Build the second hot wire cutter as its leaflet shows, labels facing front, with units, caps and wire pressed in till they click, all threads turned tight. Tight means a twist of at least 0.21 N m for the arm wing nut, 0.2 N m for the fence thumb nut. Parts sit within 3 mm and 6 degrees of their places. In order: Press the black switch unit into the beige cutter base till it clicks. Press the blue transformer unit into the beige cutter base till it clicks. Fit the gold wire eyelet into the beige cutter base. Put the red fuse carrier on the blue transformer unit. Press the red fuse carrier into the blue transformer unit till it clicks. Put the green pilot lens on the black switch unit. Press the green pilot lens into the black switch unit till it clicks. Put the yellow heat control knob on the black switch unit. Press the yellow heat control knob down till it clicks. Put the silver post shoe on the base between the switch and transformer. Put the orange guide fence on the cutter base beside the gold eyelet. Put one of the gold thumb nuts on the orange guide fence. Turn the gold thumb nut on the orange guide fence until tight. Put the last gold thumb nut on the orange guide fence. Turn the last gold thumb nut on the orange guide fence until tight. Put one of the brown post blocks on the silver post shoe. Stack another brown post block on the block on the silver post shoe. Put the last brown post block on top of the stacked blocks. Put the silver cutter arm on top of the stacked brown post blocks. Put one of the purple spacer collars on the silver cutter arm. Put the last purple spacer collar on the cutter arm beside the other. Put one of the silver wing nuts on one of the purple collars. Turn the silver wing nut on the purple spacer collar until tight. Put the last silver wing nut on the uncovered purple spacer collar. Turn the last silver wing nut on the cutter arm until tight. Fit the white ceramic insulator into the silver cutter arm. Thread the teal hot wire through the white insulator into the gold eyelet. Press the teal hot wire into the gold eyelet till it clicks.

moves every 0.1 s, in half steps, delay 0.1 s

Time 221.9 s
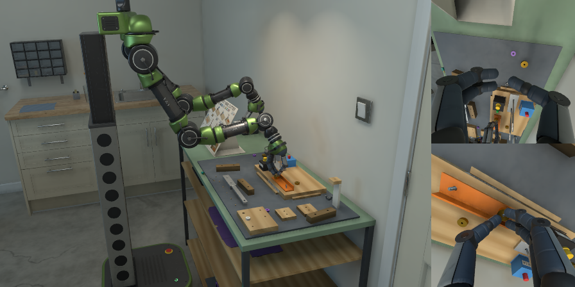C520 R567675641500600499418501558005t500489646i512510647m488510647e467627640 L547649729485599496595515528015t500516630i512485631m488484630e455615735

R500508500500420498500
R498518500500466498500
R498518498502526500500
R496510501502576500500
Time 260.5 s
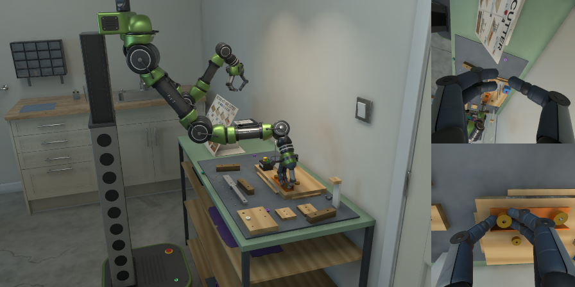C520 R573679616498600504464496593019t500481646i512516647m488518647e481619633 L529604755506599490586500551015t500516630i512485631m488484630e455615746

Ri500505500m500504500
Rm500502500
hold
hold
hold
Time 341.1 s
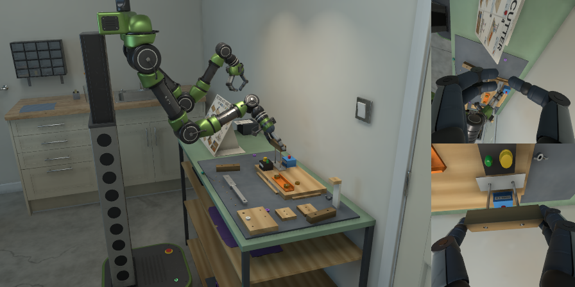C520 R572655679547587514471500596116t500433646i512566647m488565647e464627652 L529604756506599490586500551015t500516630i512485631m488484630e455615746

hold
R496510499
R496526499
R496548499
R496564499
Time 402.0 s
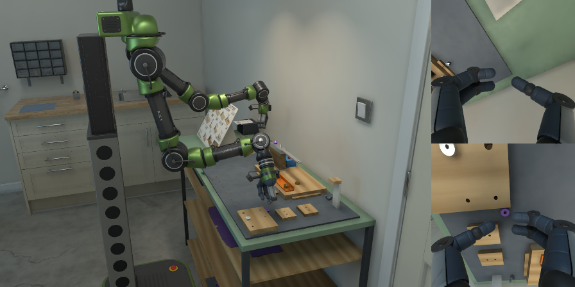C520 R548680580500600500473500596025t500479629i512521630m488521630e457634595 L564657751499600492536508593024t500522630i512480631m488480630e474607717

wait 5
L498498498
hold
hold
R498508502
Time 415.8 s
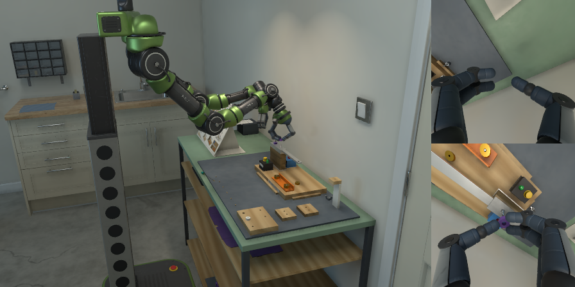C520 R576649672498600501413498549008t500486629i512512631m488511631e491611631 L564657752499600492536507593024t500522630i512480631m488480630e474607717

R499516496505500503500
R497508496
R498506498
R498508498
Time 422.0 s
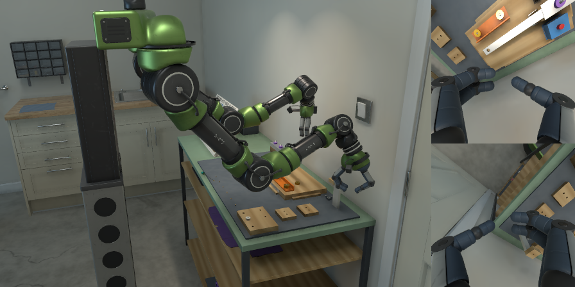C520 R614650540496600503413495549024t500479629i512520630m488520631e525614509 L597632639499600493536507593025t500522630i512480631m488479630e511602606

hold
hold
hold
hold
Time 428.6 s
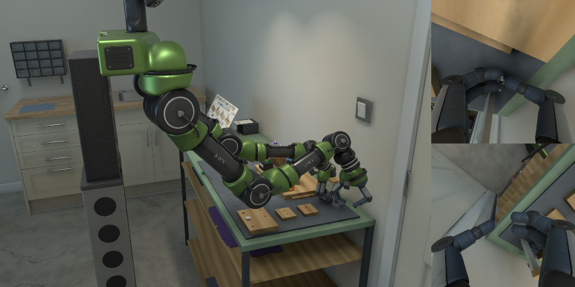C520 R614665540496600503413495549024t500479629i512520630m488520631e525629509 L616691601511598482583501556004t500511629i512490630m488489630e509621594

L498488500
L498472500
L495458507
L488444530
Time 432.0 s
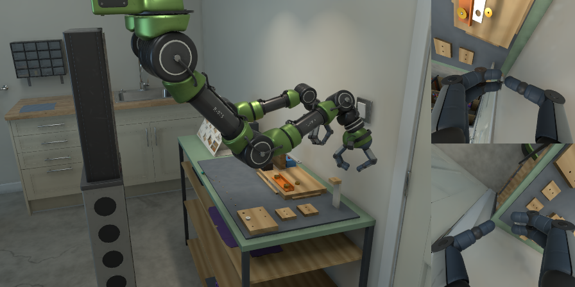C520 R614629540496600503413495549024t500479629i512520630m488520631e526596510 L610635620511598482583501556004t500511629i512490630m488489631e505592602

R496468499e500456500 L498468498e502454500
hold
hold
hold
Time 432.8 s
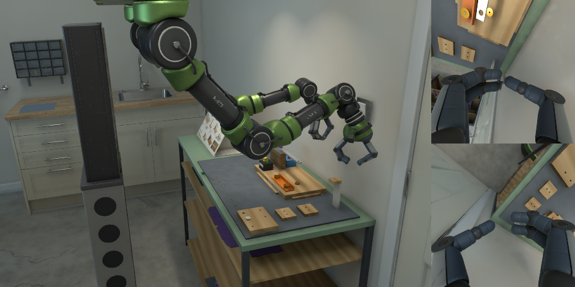C520 R614625540496600503413495549024t500479629i512520630m488520631e525589509 L611630620511598482583501556004t500511629i512490630m488489630e505585602

B500507500
R498498500 B500518500
B499531499
B499543499
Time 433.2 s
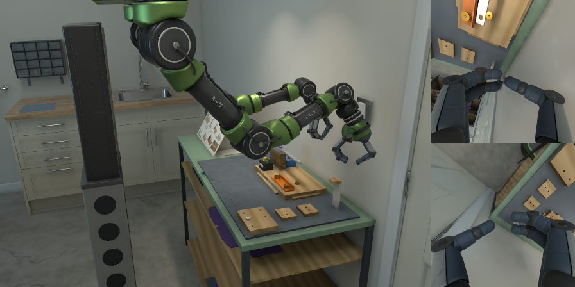C520 R613625543496600504413495549024t500479629i512520630m488520631e524589513 L610630623511598483583500556004t500511629i512490630m488489630e504585605

B499551500
B498557500
L496498503 B498560500
B499560499
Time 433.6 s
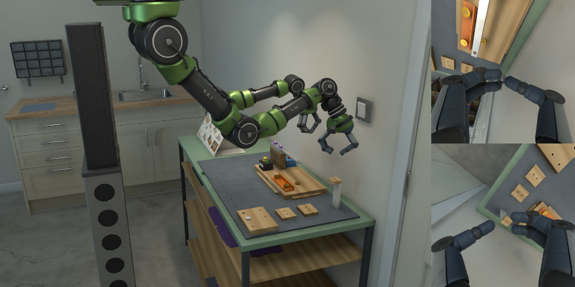C520 R606624567496600503413495549024t500479629i512520630m488520631e518589532 L602630647511598482583501556004t500511629i512490630m488489630e498585625

B499556499
B499550499
B499542500
B499532500
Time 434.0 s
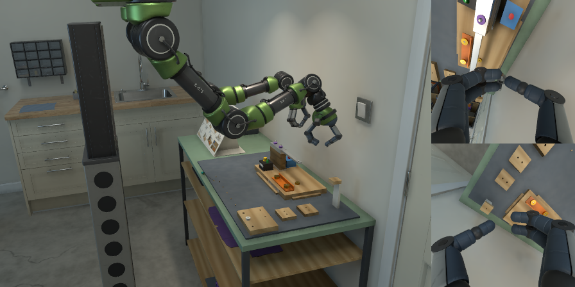C520 R599624589496600503413495549024t500479629i512520630m488520631e511589555 L596630668511598482583501555004t500511629i512490630m488489630e491584648

L499496492502500500500 B499520500
hold
L499496490
hold
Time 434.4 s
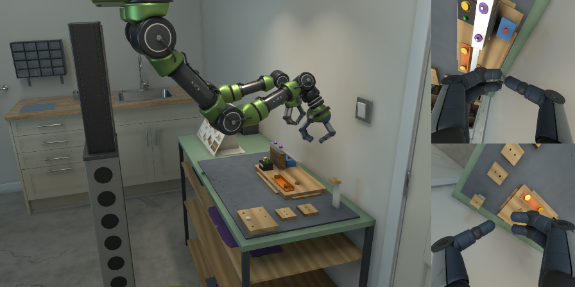C520 R597624596496600503413495549024t500479629i512520630m488520631e508589564 L593630675511598482583500555004t500511629i512490630m488489630e488585656

hold
hold
hold
hold
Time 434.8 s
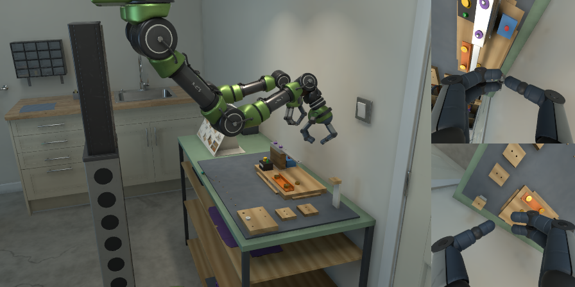C520 R597625594496600503413495549024t500479629i512520630m488520631e508589564 L594630674511598483583500555004t500511629i512490630m488489630e488585656

hold
hold
hold
L492502501500488500500
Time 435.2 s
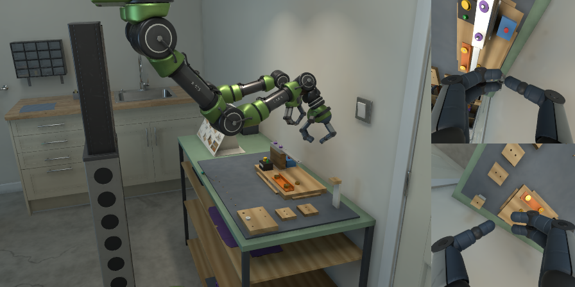C520 R597624595496600503413495549024t500479629i512520630m488520631e508589564 L593630675511598482583500555004t500511629i512490630m488489630e488585656

L483508508500474500500
L470518516500456500500
L462522520500442500500
L459526522502432500500
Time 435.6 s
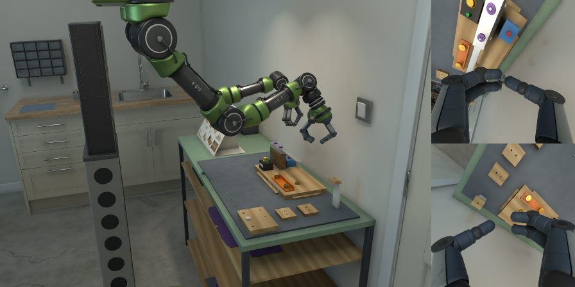C520 R597625594496600503413495549024t500479629i512520630m488520631e508589564 L591632676514598484573501569004t500511629i512490630m488489630e486587656

L459526522502428500500
L459526522502428500500m500505497
L459526522500430500500t500496498i500503499
L459528522500430500500
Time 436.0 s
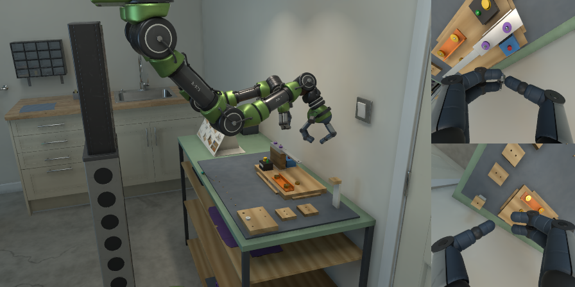C520 R597624594496600503413495549024t500479629i512520630m488520631e508589564 L584637680520598492537500593004t500511629i512490630m488489630e482591653

L459528524502428500500
L459526524502428500500
L461526522502432502500
L468526517500446502500
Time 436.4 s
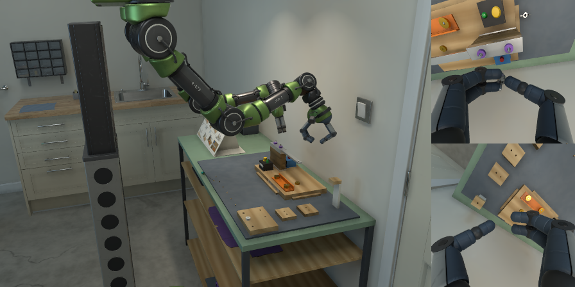C520 R597624595496600503413495549024t500479629i512520630m488520631e508589564 L577642685521598501495500600004t500511629i512490630m488490630e480592652

L477524511500462502500t500497499i500502499m500503498
L487516508500478500500
L492506503
hold
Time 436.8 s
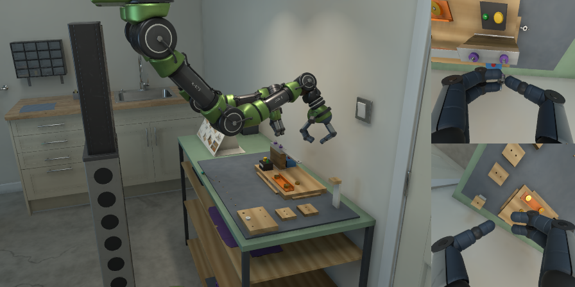C520 R597624594496600503413495549024t500479629i512520630m488520631e508589564 L574646687520598506473500596004t500511630i512490630m488489630e481591652

hold
hold
L493508497502500502500
L492520497505500503500
L488528498509500505500
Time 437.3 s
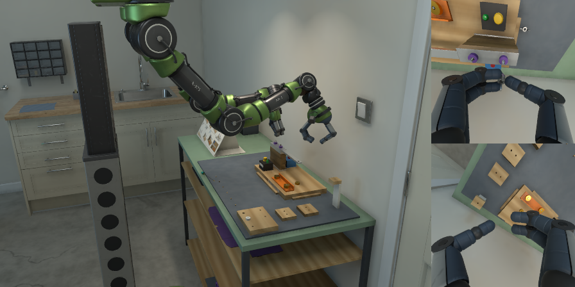C520 R597624594496600503413495549024t500479629i512520630m488520631e508589564 L573647687520598506473499596004t500511630i512490630m488489630e481591652

L488528498
L490518497506500501500
L494508499
L496506499
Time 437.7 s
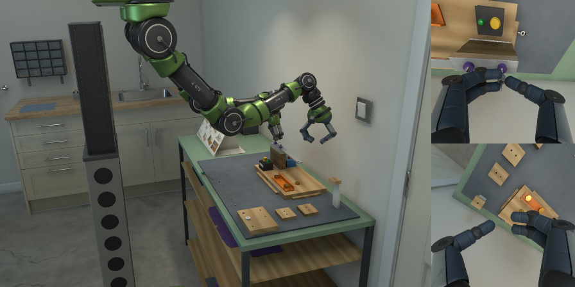C520 R597625594496600503413495549024t500479629i512520630m488520631e508589564 L572651687518598510473495596004t500511630i512490630m488489630e481591651

L498508498
L498512498
L498510500
L498508500
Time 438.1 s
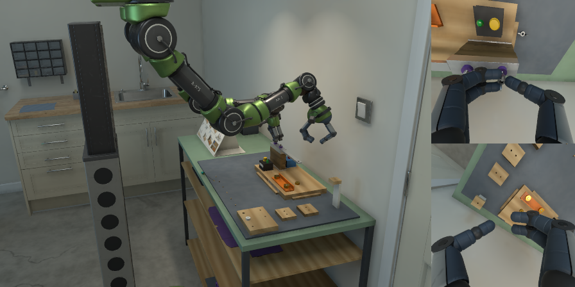C520 R597624594496600503413495549024t500479629i512520630m488520631e508589564 L572653687518598511473494596004t500511630i512490630m488490630e481591651

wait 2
Lt500495497m500503499
Li500503499
Lt500494496
L498500498
L498502498500504500500
L498502498500520500500t500495497
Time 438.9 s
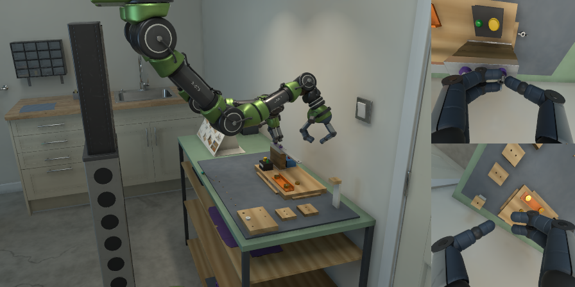C520 R597624595496600503413495549024t500479629i512520630m488520631e508589564 L571654687518598511473494596004t500511629i512490630m488490630e481591651

L500502498500538500500
L500502498500552500500
L500500498500558500500
L500500498500558500500
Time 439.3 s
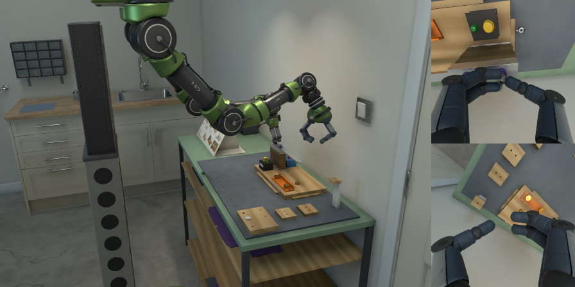C520 R597624595496600503413495549024t500479629i512520630m488520631e508589564 L572654687520598506494495600004t500511629i512490630m488490629e477594651

L500500498502556500500t500496498i500502499m500502500
L498500498502538500500t500499499i500501500m500501500
Lt500501500i500499500m500499500
L498502498500506500500t500502500i500498500m500498500
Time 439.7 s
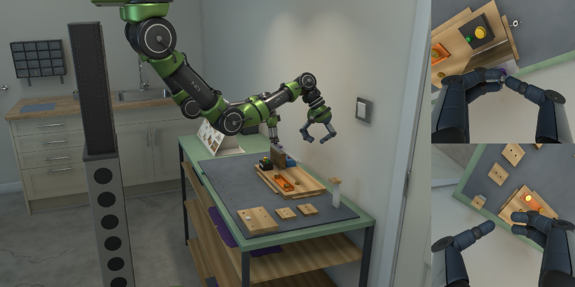C520 R597624595496600503413495549024t500479629i512520630m488520631e508589564 L572654687520598501523494597005t500512629i512490630m488490630e471598652

Lt500503500i500497500m500496500
Lt500504500i500496500m500495500
Lt500512499i500489500m500489500
Lt500510500m500491501
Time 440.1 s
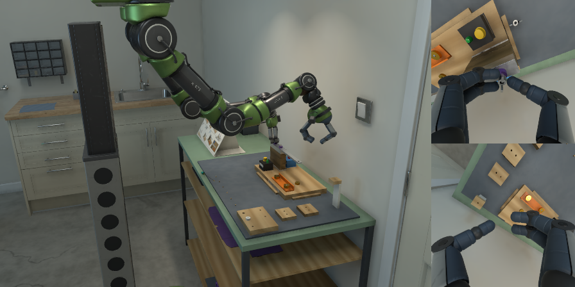C520 R597624594496600503413495549024t500479629i512520630m488520631e508589564 L572655687520598500524495597012t500515629i512486630m488486630e471598652

Lt500507500m500493501
Lm500496501
hold
hold
L499490490499500522500
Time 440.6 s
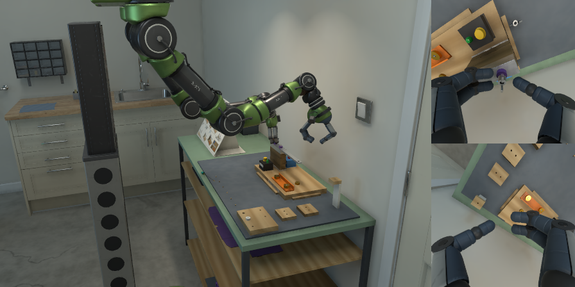C520 R597624594496600503413495549024t500479629i512520630m488520631e508589564 L572655687520598500524495597029t500524629i512477630m488478631e471598652

L499482482498498543500
L509480479498486541500
L519488479499472524500
L523494479499462508500
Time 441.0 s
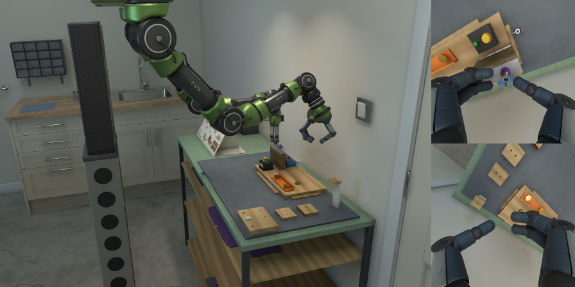C520 R597624595496600503413495549024t500479629i512520630m488520631e508589564 L572653685503600500523499597029t500524629i512477630m488477631e481591653

L521496477500460502500
L510496474500470500500
L500496472
L490498471
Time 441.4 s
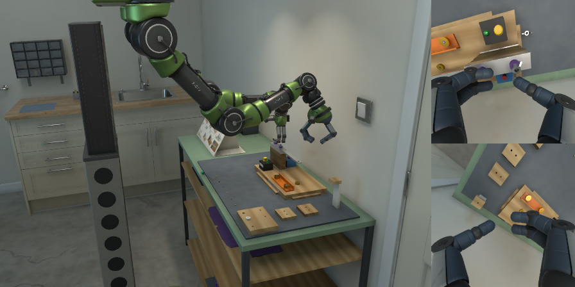C520 R597624595496600503413495549024t500479629i512520630m488520631e508589564 L576653681499600500501500600031t500525630i512477630m488477631e491583652

L484498472
L477498477t500498499
L471498484t500497499
L467498495
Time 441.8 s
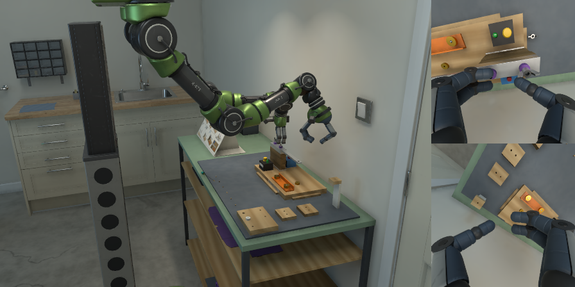C520 R597625595496600503413495549024t500479629i512520630m488520631e508589564 L574652677500600500499500600031t500526630i512477630m488477631e489585650

L468498503
L469500510t500499500
L472500518
L479502525t500501501
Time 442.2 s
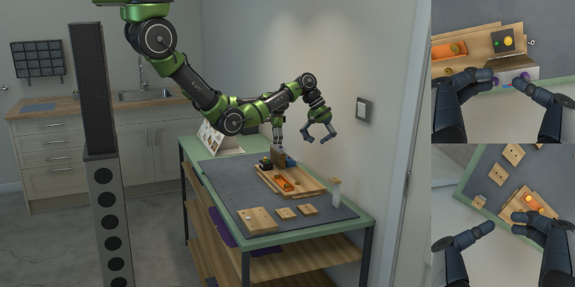C520 R597624594496600503413495549024t500479629i512520630m488520631e508589564 L570652676500600500499500600027t500522628i512477630m488477631e484589649

L488502530t500502501
L496502531t500503501
L504502530t500504502
L512500527t500505502
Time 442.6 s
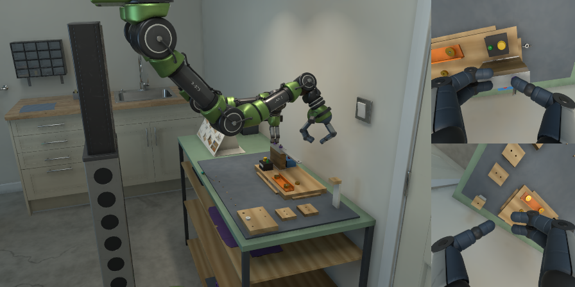C520 R597624594496600503413495549024t500479629i512520630m488520631e508589564 L567652680499600500499500600026t500521628i512477630m488477631e482591651

L520500523t500505502
L526498514t500505502
L529498506
L528496496t500503501
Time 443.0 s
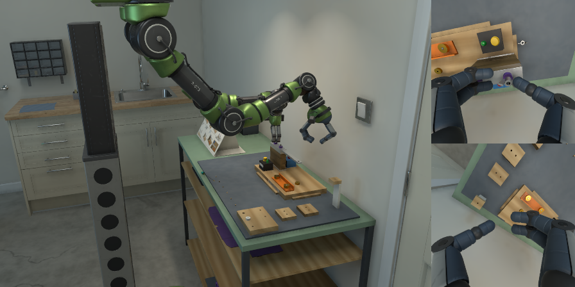C520 R597624595496600503413495549024t500479629i512520630m488520631e508589564 L570653684499600500498500600030t500524630i512477630m488477631e485587653

L525498488
L519496479t500499500
L512498474t500498499
L504498471t500497499
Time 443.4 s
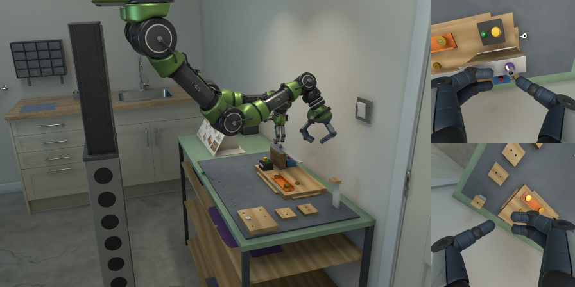C520 R597624595496600503413495549024t500479629i512520630m488520631e508589564 L575653683499600500498500600034t500528631i512477630m488477631e490583653

L498498470t500496498
L490498471t500495498
L482498474
L475498479t500495498
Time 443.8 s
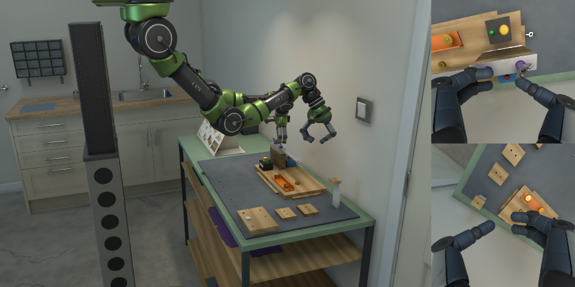C520 R597624595496600503413495549024t500479629i512520630m488520631e508589564 L576653679500600500499500600033t500527630i512477630m488477631e491583651

L470498486
L467498495t500496499
L468498503
L469498512t500499500
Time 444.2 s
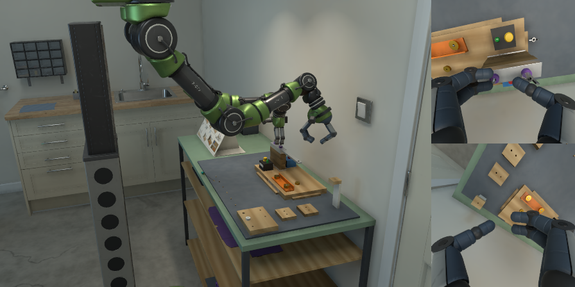C520 R597625594496600503413495549024t500479629i512520630m488520631e508589564 L572653676500600500499500600028t500522628i512477630m488477631e486587649

L475500520t500501501
L481500525t500502501
L490502528t500503502
L498502529t500504502
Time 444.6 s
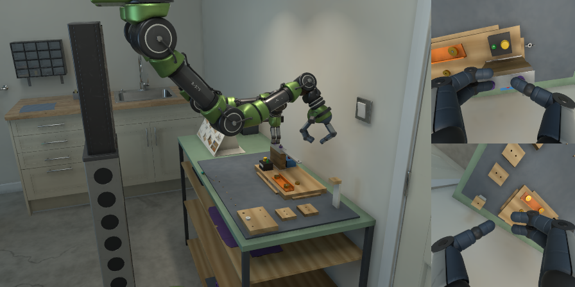C520 R597624594496600503413495549024t500479629i512520630m488520631e508589564 L568653678500600500499500600026t500520628i512477630m488477631e482591650

L504502530t500505502
L512500527t500506502
L519500521t500506502
L528498512t500505502
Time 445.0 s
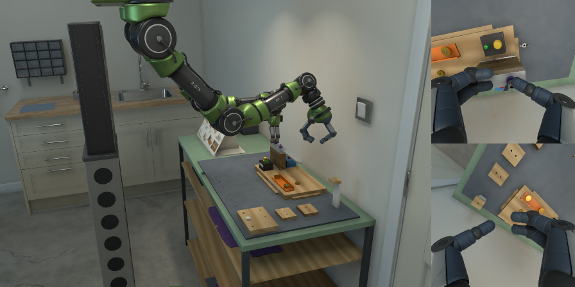C520 R597624594496600503413495549024t500479629i512520630m488520631e508589564 L568653683499600500499500600028t500522629i512477630m488477631e483589652

L529498504t500504502
L527496494
L524496486t500501500
L517496477t500499499
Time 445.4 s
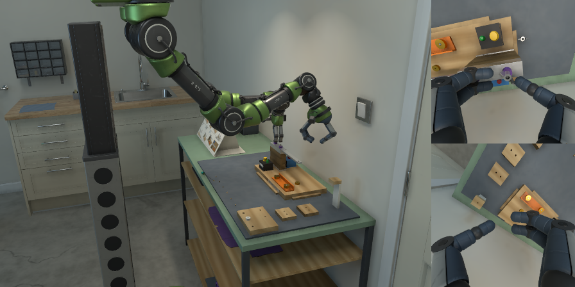C520 R597624595496600503413495549024t500479629i512520630m488520631e508589564 L573653685499600500498500600033t500528631i512477630m488477631e488585653

L512496474t500497499
L504498471t500496498
L496498470t500495498
L488498471t500495498
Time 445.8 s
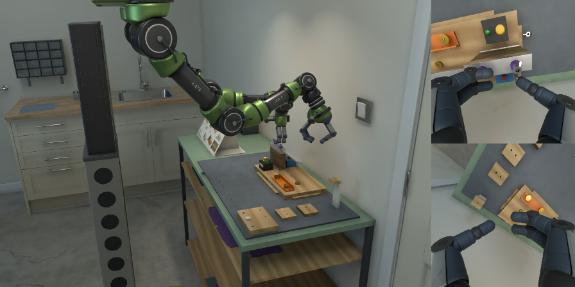C520 R597624595496600503413495549024t500479629i512520630m488520631e508589564 L576653681500600500498500600034t500528631i512477630m488477631e491582652

L480498475t500495498
L475498479t500495498
L470498486
L467498497t500497499
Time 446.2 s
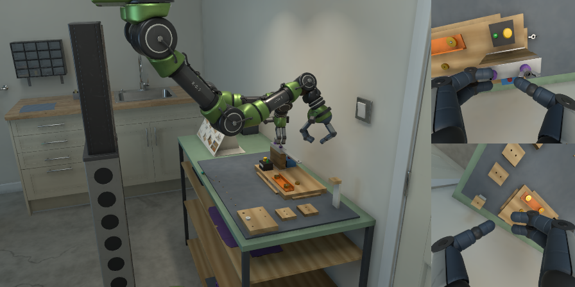C520 R597625595496600503413495549024t500479629i512520630m488520631e508589564 L574653677500600500499500600030t500525629i512477630m488477631e488585650

L466498505
L470500514
L475502520t500501501
L484502527
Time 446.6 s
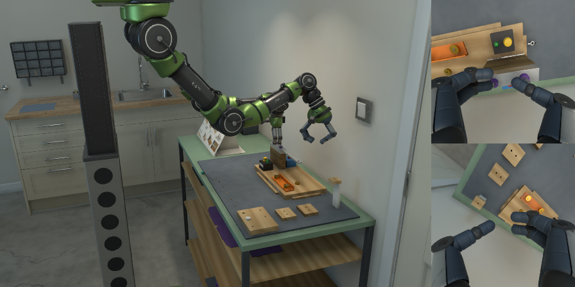C520 R597624594496600503413495549024t500479629i512520630m488520631e508589564 L569653676500600500499500600026t500521628i512477630m488477631e483590649

L490502530t500503502
L498500531t500504502
L506500527t500505503
L516500524t500506503
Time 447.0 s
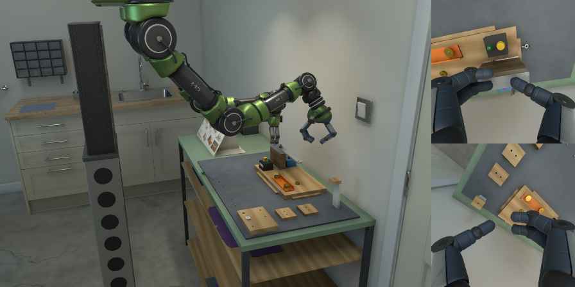C520 R597624594496600503413495549024t500479629i512520630m488520631e508589564 L567653681499600500499500600026t500520628i512477630m488477631e482591651

L521500519
L528498512t500505502
L527498504
L527496494
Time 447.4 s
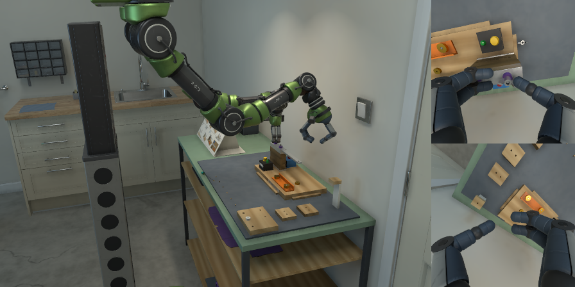C520 R597624595496600503413495549024t500479629i512520630m488520631e508589564 L570653684499600500498500600031t500525630i512477630m488477631e486587653

L522498485
L517496477t500498499
L512496472t500497498
L504498469t500496498
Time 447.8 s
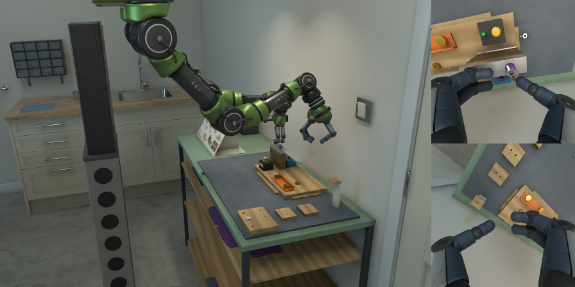C520 R597624595496600503413495549024t500479629i512520630m488520631e508589564 L575653683499600500498500600034t500528632i512477630m488477631e491583653

L496498470t500496498
L486498472t500495498
L480498475t500495498
L473498482t500495498
